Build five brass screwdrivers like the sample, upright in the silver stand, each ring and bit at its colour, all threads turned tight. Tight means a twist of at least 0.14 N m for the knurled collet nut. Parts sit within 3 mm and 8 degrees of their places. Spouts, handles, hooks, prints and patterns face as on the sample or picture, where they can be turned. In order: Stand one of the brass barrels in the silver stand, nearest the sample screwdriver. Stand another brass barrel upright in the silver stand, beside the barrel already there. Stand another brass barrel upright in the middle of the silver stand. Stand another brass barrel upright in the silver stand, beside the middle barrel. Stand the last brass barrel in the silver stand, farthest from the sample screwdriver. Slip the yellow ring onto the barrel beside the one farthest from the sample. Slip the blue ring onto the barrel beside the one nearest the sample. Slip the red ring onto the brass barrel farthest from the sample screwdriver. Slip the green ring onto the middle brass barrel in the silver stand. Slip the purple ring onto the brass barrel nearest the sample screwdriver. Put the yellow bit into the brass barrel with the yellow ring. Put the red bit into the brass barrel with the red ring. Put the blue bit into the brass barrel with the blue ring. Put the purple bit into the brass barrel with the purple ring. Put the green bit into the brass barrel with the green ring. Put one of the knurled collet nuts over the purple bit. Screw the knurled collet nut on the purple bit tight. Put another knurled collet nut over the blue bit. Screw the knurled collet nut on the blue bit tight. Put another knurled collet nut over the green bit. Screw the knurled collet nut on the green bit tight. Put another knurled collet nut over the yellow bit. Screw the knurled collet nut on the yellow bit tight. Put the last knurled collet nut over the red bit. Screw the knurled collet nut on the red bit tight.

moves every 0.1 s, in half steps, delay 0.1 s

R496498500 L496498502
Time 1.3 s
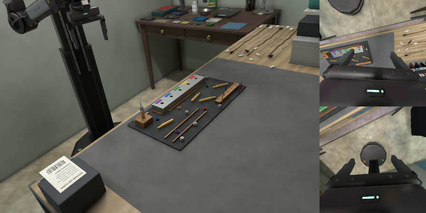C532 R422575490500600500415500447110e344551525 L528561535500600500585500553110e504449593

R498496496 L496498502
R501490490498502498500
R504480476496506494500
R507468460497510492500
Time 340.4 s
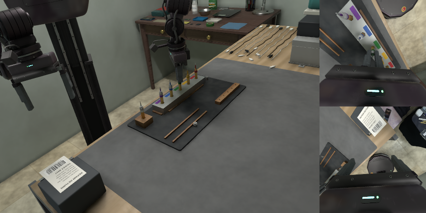C532 R412585398512599487402510484110e352576463 L504618475499600500484500599011e519505533

L496498502500494498500
L496498502500464498500
L498498502500432500500
L498498502498410500500
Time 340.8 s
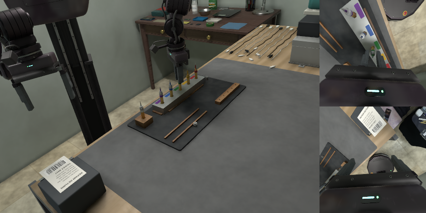C532 R412585398512599487402510484110e352576463 L503618475500600500466500594021e519506533

L498498502500398500500
L496498502500392500500
L498498500500390498500
L498498500500392498500
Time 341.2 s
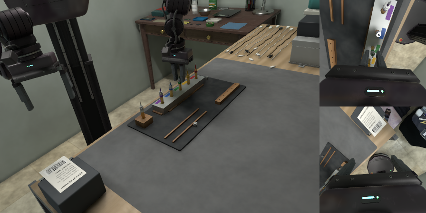C532 R412585398512599487402510484110e352576463 L503618475500600500409500542021e519505533

L498498502500392500500
L498498502500392500500
L498498502500392500500
L496500502498392500500
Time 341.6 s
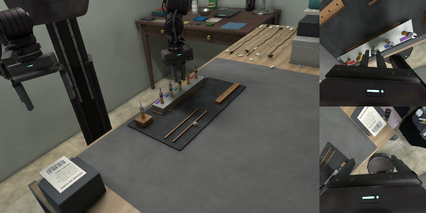C532 R412585398512599487402510484110e352576463 L503618475500600500407500462021e519506533

L498498502500392498500
L498498502500392500500
L498498500500392500500
L498498502500392500500
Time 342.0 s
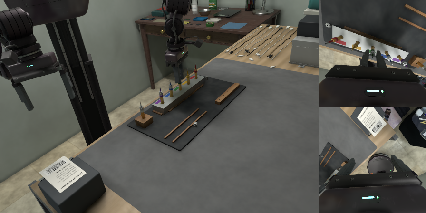C532 R412585398512599487402510484110e352576463 L503618475500600500465500406021e519505533

L498498500500392500500
L498498502500392500500
L498498502500392498500
L498498502500392498500
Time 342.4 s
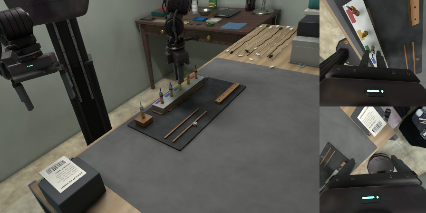C532 R412585398512599487402510484110e352576463 L503618475500600500546500411021e519505533

L496500502500392500500
L498500502500392500500
L498498502500392500500
L498498500500392500500
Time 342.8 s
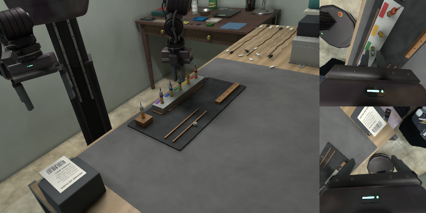C532 R412585398512599487402510484110e352576463 L503618475500600500596500474021e519505533

L498498500500392500500
L498498502500390500500
L498498502498394500489
L498498502498414500500
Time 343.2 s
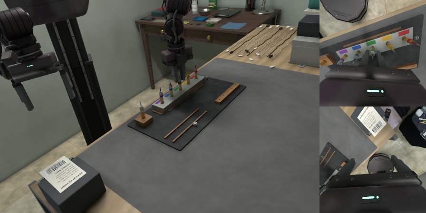C532 R412585398512599487402510484110e352576463 L503618475500600500585500553021e519506533

L498498502500440500500
L498498500500468500500
hold
L498498502500498500500
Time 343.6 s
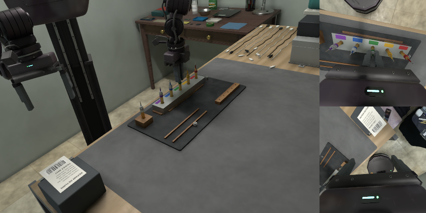C532 R412585398512599487402510484110e352576463 L503618475500600500559500581012e519505533

hold
hold
hold
L496498502500532500500
L496498502500564500500
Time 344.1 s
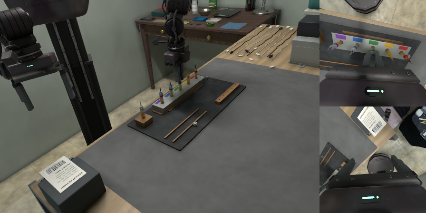C532 R412585398512599487402510484110e352576463 L503618475500600500558500581012e519505533

L498498502500586498500
L498498502500600498500
L498498502500608500500
L498498502500608500500
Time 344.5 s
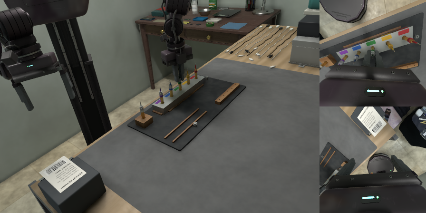C532 R412585398512599487402510484110e352576463 L503618475500600500595500532012e519505533

L498498502500608500500
L498498500500608500500
L498498500500608500500
L498498502500606500500
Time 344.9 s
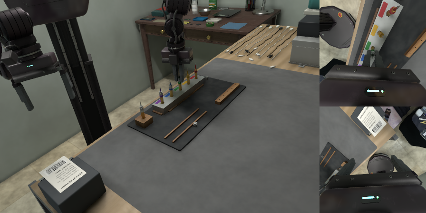C532 R412585398512599487402510484110e352576463 L503618475500600500588500452012e519505533

L498498502500606498500
L498498502500608498500
L498498502500608500500
L498498502500608500500
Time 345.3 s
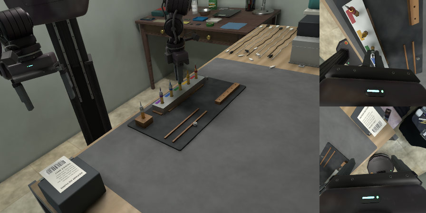C532 R412585398512599487402510484110e352576463 L503618475500600500525500403012e519505533

L498498502500608500500
L498498502500608500500
L498498502500608500500
L498498502500608500500
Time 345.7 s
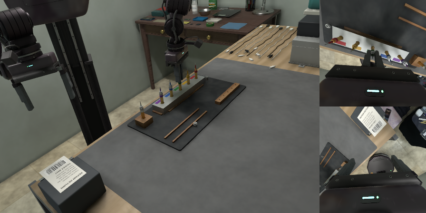C532 R412585398512599487402510484110e352576463 L503618475500600500446500416012e519505533

L498498502500608500500
L498498502500608500500
L498498502500608500500
L498498502500608500500
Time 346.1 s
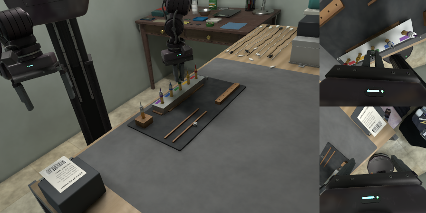C532 R412585398512599487402510484110e352576463 L503618475500600500401500483012e519505533

L498498502500606500500
L498498502500606500500
L498498502500608500500
L498498502500606500500
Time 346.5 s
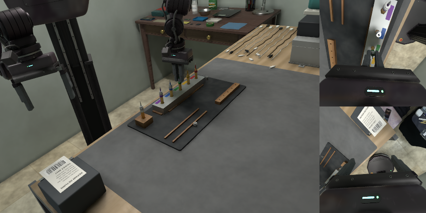C532 R412585398512599487402510484110e352576463 L503618475500600500420500560012e519505533

L498496502500588500500
L498496502500568500509
L498498502500542500500
L498498502500520498500
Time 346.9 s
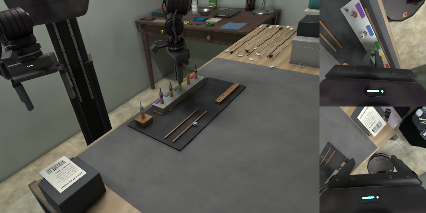C532 R412585398512599487402510484110e352576463 L503618475500600500476500597012e519505533

hold
hold
hold
hold
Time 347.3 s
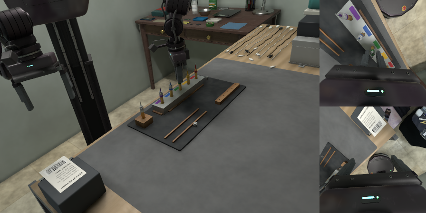C532 R412585398512599487402510484110e352576463 L503618475500600500484500599021e519505533

hold
L498498500500466500500
L498498500500428500500
L498498502500408500500
L498500502498398500500
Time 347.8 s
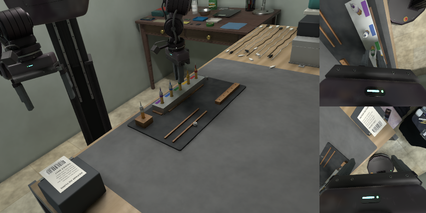C532 R412585398512599487402510484110e352576463 L503618475500600500451500587021e519506533

L498498502498392500500
L496498502500390500500
L498498500500392500500
L498498500500392500500
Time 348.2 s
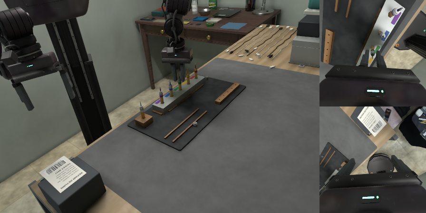C532 R412585398512599487402510484110e352576463 L503618475500600500403500523021e519505533

L498498502500392500500
L498498502500392500500
L498498502500392498500
L498498502500392498500
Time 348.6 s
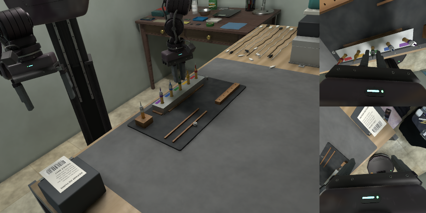C532 R412585398512599487402510484110e352576463 L503618475500600500417500444021e519505533

L496498502500392500500
L498498502500392500500
L498498502500392500500
L498498502500392500500
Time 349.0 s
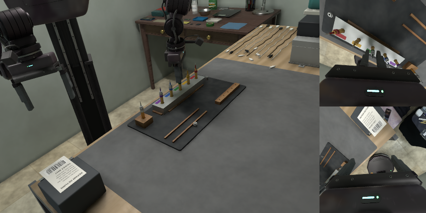C532 R412585398512599487402510484110e352576463 L503618475500600500485500401021e519505533

L498498502500392500500
L498500502500392498500
L498500502500392498500
L498498500500392500500
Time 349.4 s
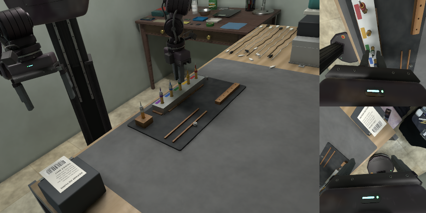C532 R412585398512599487402510484110e352576463 L503618475500600500563500422021e519505533

L498498500498392500500
L498498502498392500500
L498498502500392500500
L498498500500390500500
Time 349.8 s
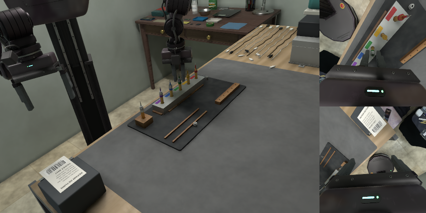C532 R412585398512599487402510484110e352576463 L503618475500600500600500493021e519505533

L498498500500392500500
L498498502500396500489
L498498502500414500500
L498498502500438500500
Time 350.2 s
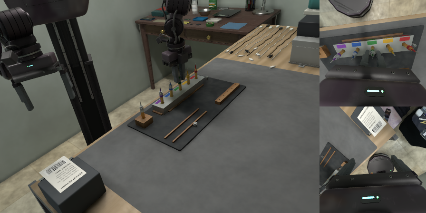C532 R412585398512599487402510484110e352576463 L503618475500600500575500567021e519505533

L496498502500466500500
hold
hold
hold
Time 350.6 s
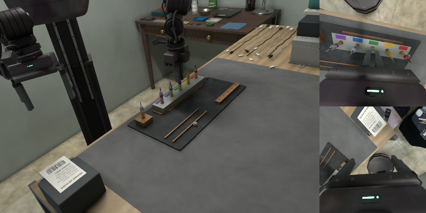C532 R412585398512599487402510484110e352576463 L503618475500600500558500581012e519505533

hold
L498498502500532500500
L498498502500564500500
L498498502500586500500
L498498502500600500500
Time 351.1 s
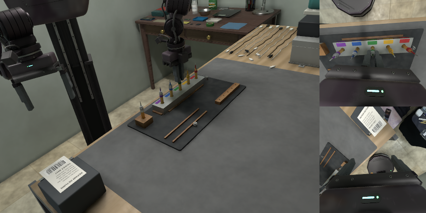C532 R412585398512599487402510484110e352576463 L503618475500600500581500558012e519505533

L498498502500606500500
L498498502500608500500
L498498502500608500500
L498498502500608500500
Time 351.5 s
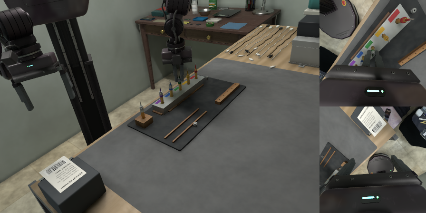C532 R412585398512599487402510484110e352576463 L503618475500600500598500481012e519505533

L498498502500608500500
L498498502500608500500
L498498502500608500500
L498498502500608500500
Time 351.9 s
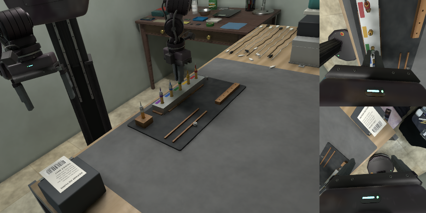C532 R412585398512599487402510484110e352576463 L503618475500600500553500415012e519505533

L498498502500608500500
L498498502500608500500
L498498502500608500500
L498498500500608500500
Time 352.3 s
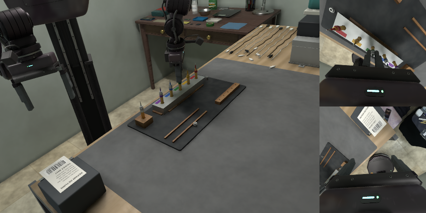C532 R412585398512599487402510484110e352576463 L503618475500600500473500404012e519505533

L498498500500608500500
L498498500498606500500
L498498502498606500500
L498498502500608500500
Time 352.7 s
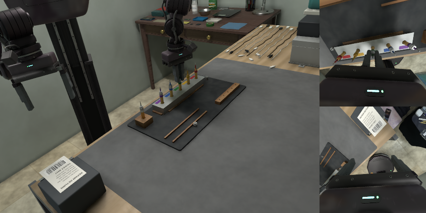C532 R412585398512599487402510484110e352576463 L503618475500600500411500454012e519505533

L498498500500608500500
L498498500500608500500
L498498500500608500500
L498498502500608500500
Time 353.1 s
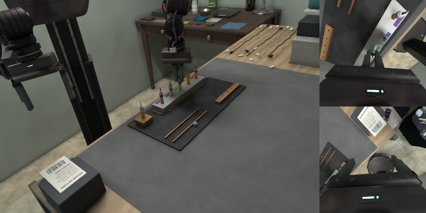C532 R412585398512599487402510484110e352576463 L503618475500600500406500534012e519506533

L498498502498608500500
L498498502500604500500
L498496502500588500500
L498498502500568500509
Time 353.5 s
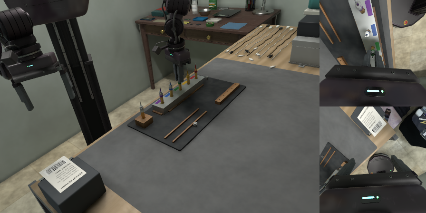C532 R412585398512599487402510484110e352576463 L503618475500600500458500591012e519505533

L496498502500542500500
L496498502500520500500
L498498502
hold
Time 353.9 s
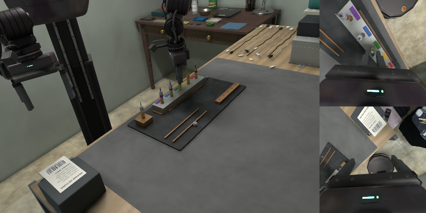C532 R412585398512599487402510484110e352576463 L503618475500600500485500599021e519505533

hold
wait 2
L498498500500466500500
L498498500500428500500
L498498502500408500500
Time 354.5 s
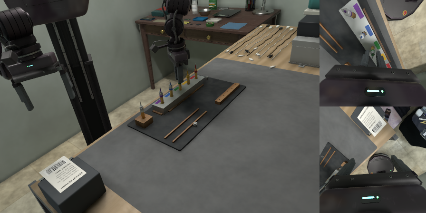C532 R412585398512599487402510484110e352576463 L503618475500600500467500594021e519505533

L498498502500398498500
L498498502500392498500
L496498502500392500500
L498498502498392500500
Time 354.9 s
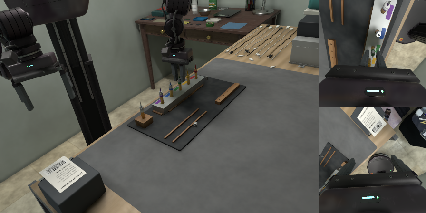C532 R412585398512599487402510484110e352576463 L503618475500600500410500543021e519506533

L498498502498392500500
L498498502500392500500
L498498500500392500500
L498498500500390500500
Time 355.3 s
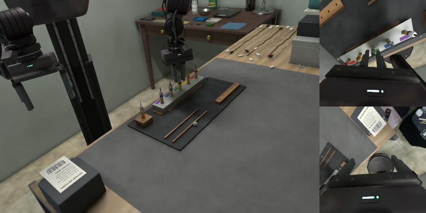C532 R412585398512599487402510484110e352576463 L503618475500600500407500463021e519505533

L498498502500390500500
L498498502500392500500
L498498500500392498500
L498498500500392498500
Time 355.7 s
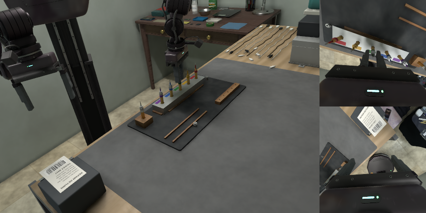C532 R412585398512599487402510484110e352576463 L503618475500600500465500406021e519505533

L498498502500392500500
L498498502500392500500
L498498502500392500500
L498498502500392500500
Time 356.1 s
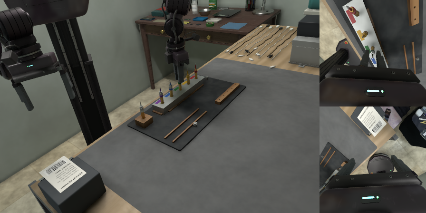C532 R412585398512599487402510484110e352576463 L503618475500600500545500411021e519505533

L498498502500392500500
L496498502500392500500
L496498502500392500500
L498498502500392500500
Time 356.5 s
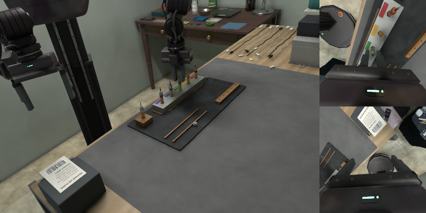C532 R412585398512599487402510484110e352576463 L503618475500600500596500473021e519505533

L498498500500392500500
L498500500500392500500
L498500502500396500490
L498498502500414500500
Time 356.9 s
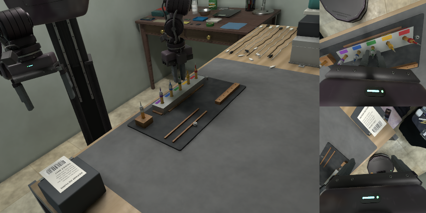C532 R412585398512599487402510484110e352576463 L503618475500600500585500552021e519505533

L498498502500438500500
L498498502500468498500
L498498502500490498500
L498498502500498500497
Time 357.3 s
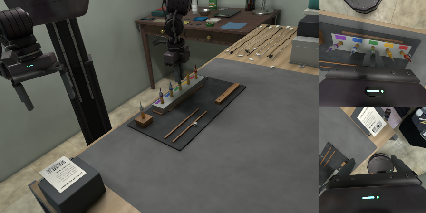C532 R412585398512599487402510484110e352576463 L503618475500600500559500581012e519505533

hold
hold
hold
L498498502500530500500
L498498502500562500500
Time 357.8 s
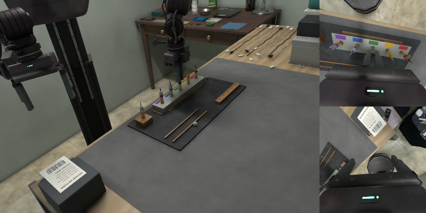C532 R412585398512599487402510484110e352576463 L503618475500600500559500581011e519505533

L498498502500584500500
L498498502500598500500
L498498502500604500500
L498498502500604500500
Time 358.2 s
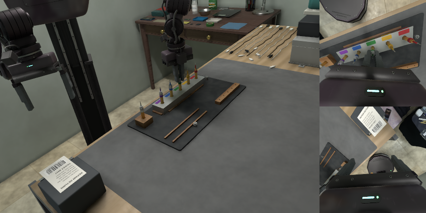C532 R412585398512599487402510484110e352576463 L503618475500600500594500533011e519505533

L498498502500604500500
L498498502500604500500
L498498502500604498500
L498498502500602498500
